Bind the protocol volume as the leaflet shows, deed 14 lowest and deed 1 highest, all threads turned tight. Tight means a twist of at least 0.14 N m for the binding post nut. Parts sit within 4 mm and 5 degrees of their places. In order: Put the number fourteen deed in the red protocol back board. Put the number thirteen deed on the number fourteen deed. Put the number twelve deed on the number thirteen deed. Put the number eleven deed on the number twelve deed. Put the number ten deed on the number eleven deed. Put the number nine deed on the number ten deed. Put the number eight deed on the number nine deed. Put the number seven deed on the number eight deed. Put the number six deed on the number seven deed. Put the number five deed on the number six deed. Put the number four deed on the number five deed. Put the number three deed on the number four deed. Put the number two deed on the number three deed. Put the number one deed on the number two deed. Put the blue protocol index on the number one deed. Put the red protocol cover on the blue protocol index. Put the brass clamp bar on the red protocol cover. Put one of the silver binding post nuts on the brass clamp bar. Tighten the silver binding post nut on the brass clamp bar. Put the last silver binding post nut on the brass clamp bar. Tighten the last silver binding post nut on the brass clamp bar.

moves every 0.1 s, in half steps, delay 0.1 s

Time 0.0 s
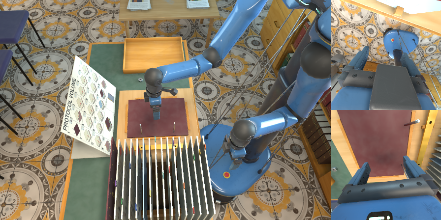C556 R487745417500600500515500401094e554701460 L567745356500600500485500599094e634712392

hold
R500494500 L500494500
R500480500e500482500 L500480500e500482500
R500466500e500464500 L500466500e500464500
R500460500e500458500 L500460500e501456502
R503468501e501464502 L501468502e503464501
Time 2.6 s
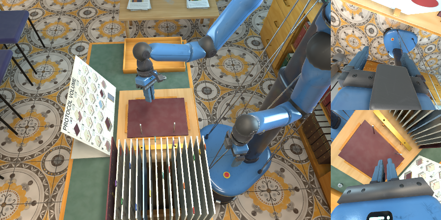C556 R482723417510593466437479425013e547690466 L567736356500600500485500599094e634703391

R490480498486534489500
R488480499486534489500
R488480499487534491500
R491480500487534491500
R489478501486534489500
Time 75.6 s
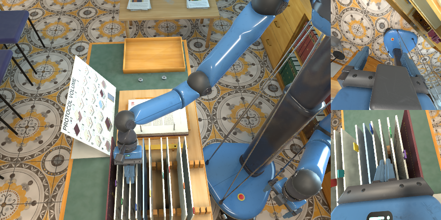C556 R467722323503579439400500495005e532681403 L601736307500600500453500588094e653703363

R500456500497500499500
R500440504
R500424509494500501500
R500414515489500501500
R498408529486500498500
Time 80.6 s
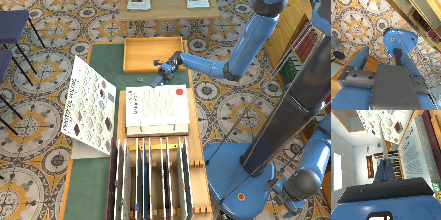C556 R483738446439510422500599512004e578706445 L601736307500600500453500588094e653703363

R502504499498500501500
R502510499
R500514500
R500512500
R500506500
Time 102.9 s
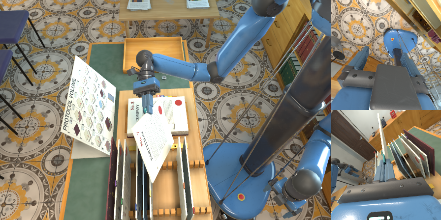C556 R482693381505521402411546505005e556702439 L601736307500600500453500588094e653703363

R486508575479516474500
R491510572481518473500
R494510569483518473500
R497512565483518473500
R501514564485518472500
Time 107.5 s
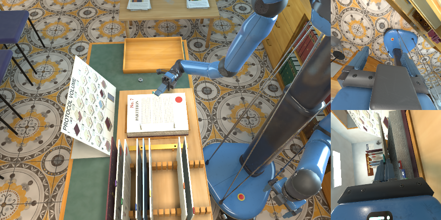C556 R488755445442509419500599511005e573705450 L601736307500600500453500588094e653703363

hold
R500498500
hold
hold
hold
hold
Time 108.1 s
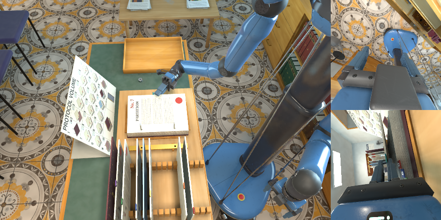C556 R488755445442508419500599510015e572705450 L601736307500600500453500588094e653703363

R500498515
R499498531
R498498543
R497496546501500502500
R495478527503496505500
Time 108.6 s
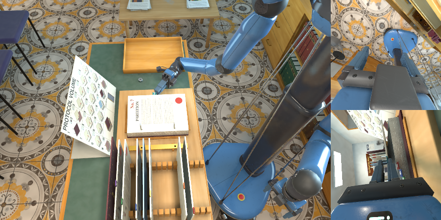C556 R488754452442508419500599510015e570704453 L601736307500600500453500588094e653703363

R492458497506492508495
R488448464513486514500
R483446440516482519500
R480450428517480523500
R479454426517478523500
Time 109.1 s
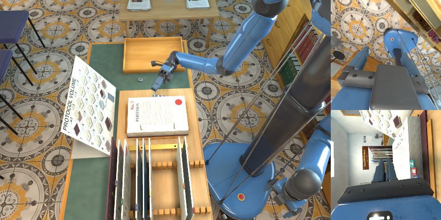C556 R484741443452511413483596521009e571705450 L602736307500600500453500588094e653703363

R479456426517478523500
R480458423517478523500
R480460423517478523500
R479460421518478525500
R479462421518480525500
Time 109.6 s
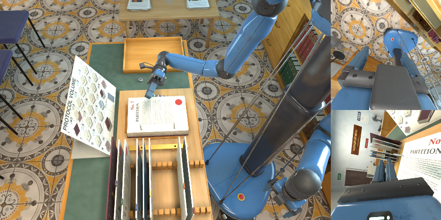C556 R478730422469518407457585531009e569705446 L601736307500600500453500588094e653703363

R479464421517480523500
R481464421517478523500
R479464421517478523500
R479466421517478523500
R479468421518478525500
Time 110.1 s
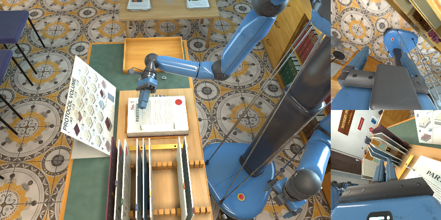C556 R472720399483529406433567532009e561703443 L601736307500600500453500588094e653703363

R478470420516480526500
R478470420515480524500
R479470417517478523500
R479474417517478523500
R478476418517478523500
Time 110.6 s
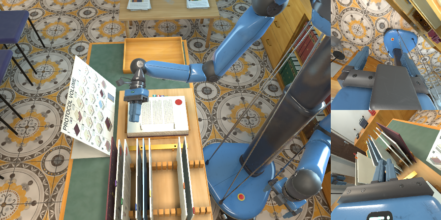C556 R466712376495542409414544525009e548699436 L601736307500600500453500588094e653703363

R478476418518480525500
R479478415518480525500
R479480413517478523500
R479482413517478523500
R477486412518480525500
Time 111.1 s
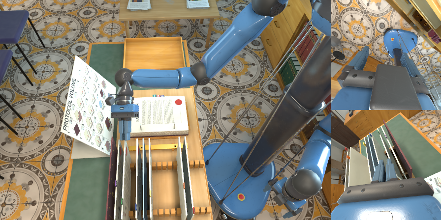C556 R460707352502556417403520511009e534689424 L601736307500600500453500588094e653703363

R478492409520480524500
R480496408519480522500
R484506417516484517500
R489516433515490513500
R494520454510494508500
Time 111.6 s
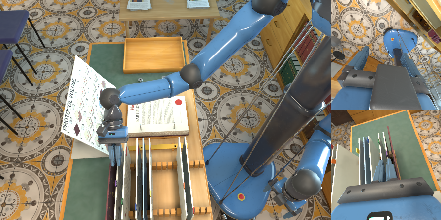C556 R455708329504570428400501496009e524675408 L601736307500600500453500588094e653703363

R498518472506498504500
R499512489
hold
hold
R500498500
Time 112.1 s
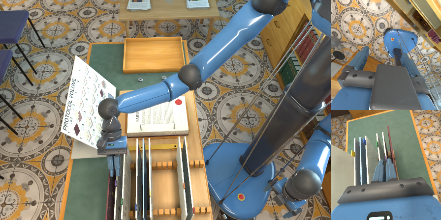C556 R455710325503572430400500495009e523673405 L601736307500600500453500588094e653703363

R500502500503500501500
R500518500509500500500
R501534502515500500500
R501540502513500500500
R501538502510500502500
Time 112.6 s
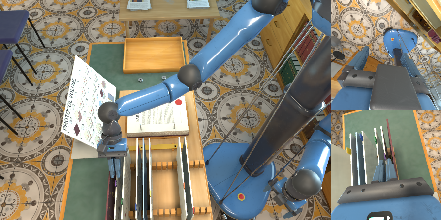C556 R455716325503577437400500495009e522671403 L601736307500600500453500588094e653703363

R501532502
R499522503
R501512502
hold
hold
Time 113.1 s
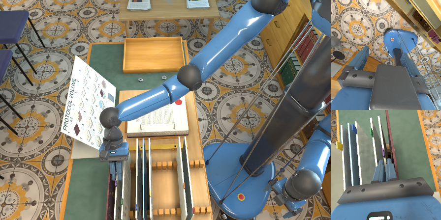C556 R455722326503579438400500495009e522670402 L601736307500600500453500588094e653703363

R500500500502500499491
hold
hold
hold
hold
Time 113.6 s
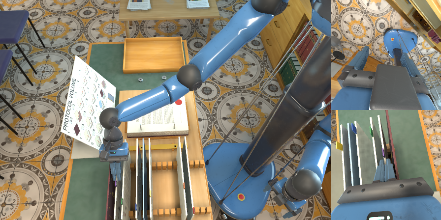C556 R455722326503579439400500495005e522670402 L601736307500600500453500588094e653703363

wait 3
R500486500
R501474502
R501456502498500501500
R502442504496500500500
R502426508493500499500
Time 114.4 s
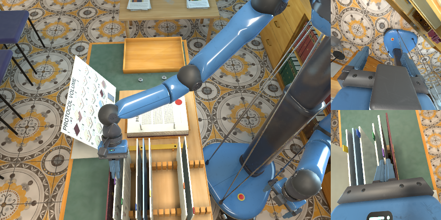C556 R455713326503578438400500495005e522671403 L601736307500600500453500588094e653703363

R500414515488500499500
R498408529484500499500
R494406545481500498500
R494410558480498496500
R493416565480498496500
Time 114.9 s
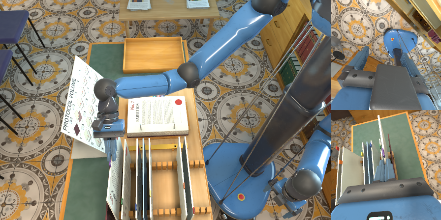C556 R454689336505569427400502495005e521673410 L601736307500600500453500588094e653703363

R490420569480500496500
R487422572480502494500
R485426577479504492500
R482432581479506492500
R480440586479510492500
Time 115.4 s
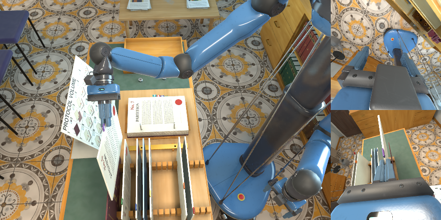C556 R450669356506553415400507497005e516673423 L601736307500600500453500588094e653703363

R482448590478514490500
R485462593476516487500
R490478593477520484500
R496496588478522481500
R505510577479520479500
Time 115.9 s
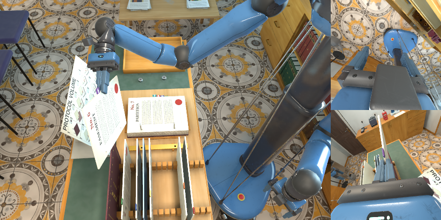C556 R447661381496534406403521512005e519679438 L601736307500600500453500588094e653703363

R512522569480520476500
R518532567482522475500
R522540562484520474500
R525544559484518474500
R529546557484520474500
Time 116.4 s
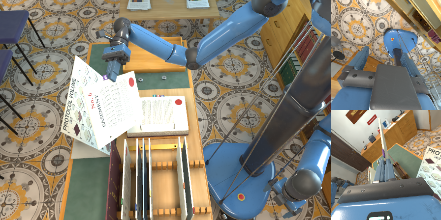C556 R451670400484520403415546524004e534690446 L601736307500600500453500588094e653703363

R532552556483520473500
R535554552483518473500
R537556551485516472500
R536558549485518472500
R538558549483518473500
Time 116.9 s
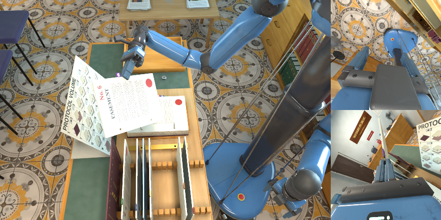C556 R461686415470513405435570530004e552700449 L601736307500600500453500588094e653703363

R540560548483516473500
R540562550485516472500
R540564548485518472500
R540564548485518472500
R541566547482516471500
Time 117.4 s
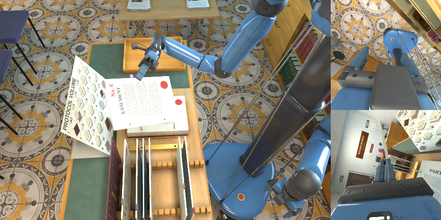C556 R472703428457509410462588527004e569705447 L601736307500600500453500588094e653703363

R541568547482516471500
R541572547485518472500
R541574545485518472500
R536574541486514475500
R529572535488512479500
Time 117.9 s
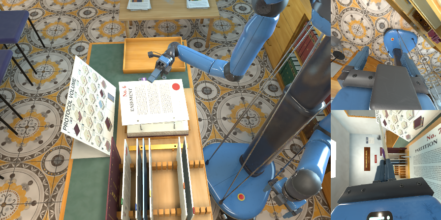C556 R483724441446509417490598517004e579706443 L601736307500600500453500588094e653703363

R521562526491510484500
R513552514493506490500
R507538506
R503524503
R503512501
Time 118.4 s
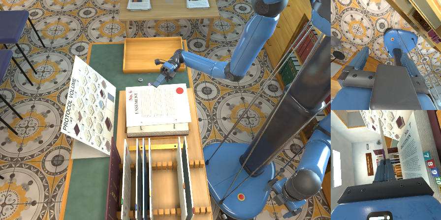C556 R486737445442510419499599513004e579706444 L601736307500600500453500588094e653703363

hold
R500498500497502499500
hold
hold
R499500503498502501500
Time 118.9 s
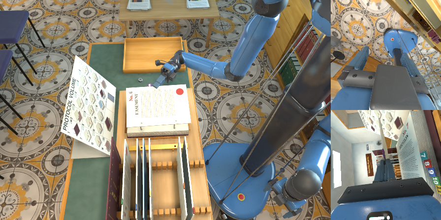C556 R487738445442510419500599513004e579706444 L601736307500600500453500588094e653703363

R497504503497504499500
R499504503497504499500
hold
R502504499
R500510500
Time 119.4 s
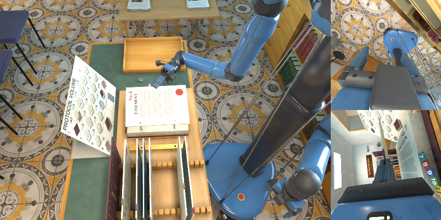C556 R486739446440510421500599512004e579706444 L601736307500600500453500588094e653703363

R500512500
R500512500
hold
hold
hold
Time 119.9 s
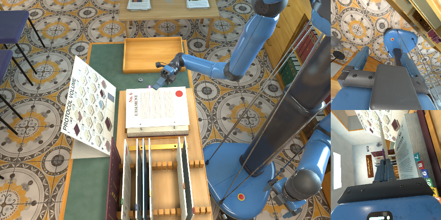C556 R486742446440510421500599512004e578706444 L601736307500600500453500588094e653703363

R502514499
R500530500496500500500
R500540500
R500544500496500500500
R501536502
